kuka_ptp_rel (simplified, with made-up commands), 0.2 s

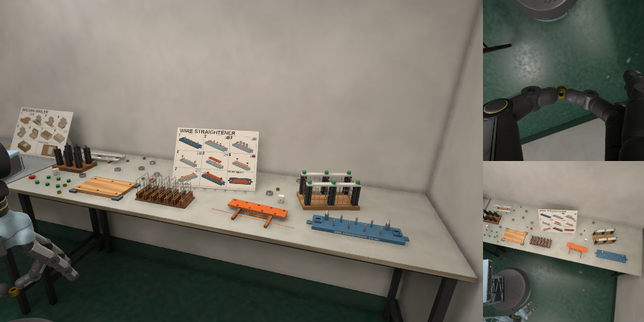R joints 44 23 9 133 -8 24 -67, 437 -272 181, 1 0 -100, 78 63 0, 9, tips 0 -20 158, 30 99 175, 0 12 161, -30 99 175. Torso joints 576. Base. Camera 861 -773 653, 7 93 -36, 100 -7 2

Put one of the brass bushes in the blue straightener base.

GRIP(0.0)
SET_base({forward 45.9, left 0.7, turn_left 2.07})
